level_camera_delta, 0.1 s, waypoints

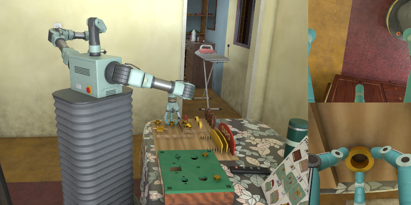R 131 708 1768, 0 100 0, -87 1 48, 41, tips 0 -28 146, 25 14 146, -25 14 146. L -466 400 2141, 0 100 0, 73 0 -68, 142, tips 0 82 147, 71 -41 147, -71 -41 147. Base. Camera 737, 0 30 95, 100 -1 0

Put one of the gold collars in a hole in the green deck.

R500470480500502500485t500513496i484491493m516490494 L500500500500500500500 B500500500
